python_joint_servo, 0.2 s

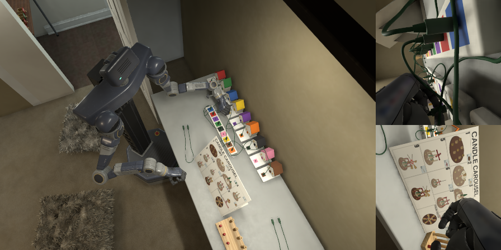R joints 79 45 -95 116 34 -54 -38, 496 -216 192, 55 -32 -77, 49 87 -1, 12, tips 18 28 106, 17 66 108, 6 44 74, -10 40 66, -21 39 59. L joints 78 23 -41 62 82 -64 -156, 509 452 46, 80 25 -55, -32 95 -2, 1, tips 17 -34 106, 18 -57 108, 6 -45 65, -10 -42 58, -21 -41 53. Torso joints 617. Base. Camera 743 -444 1607, -26 36 -89, 85 52 -3
right.servo_j([1.372, 0.792, -1.657, 2.025, 0.587, -0.950, -0.666])
right.gripper.move(0.012)
right.move_thumb(0.018, 0.028, 0.106)
right.move_index(0.017, 0.066, 0.108)
right.move_middle(0.006, 0.044, 0.074)
right.move_ring(-0.010, 0.040, 0.066)
right.move_little(-0.021, 0.039, 0.059)
left.servo_j([1.370, 0.402, -0.724, 1.088, 1.436, -1.118, -2.731])
left.gripper.move(0.001)
left.move_thumb(0.017, -0.034, 0.106)
left.move_index(0.018, -0.057, 0.108)
left.move_middle(0.006, -0.045, 0.065)
left.move_ring(-0.010, -0.042, 0.058)
left.move_little(-0.021, -0.041, 0.053)
torso.move(0.617)
base.move(0.000, 0.000, 0.000)

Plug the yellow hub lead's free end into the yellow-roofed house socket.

right.move_index(0.017, 0.065, 0.108)
right.move_ring(-0.010, 0.041, 0.066)
right.move_little(-0.021, 0.039, 0.058)
left.servo_j([1.364, 0.402, -0.721, 1.073, 1.441, -1.114, -2.744])
left.gripper.move(0.000)
left.move_thumb(0.018, -0.038, 0.105)
left.move_index(0.019, -0.053, 0.106)
left.move_middle(0.006, -0.044, 0.065)
left.move_ring(-0.010, -0.043, 0.057)
left.move_little(-0.021, -0.040, 0.053)
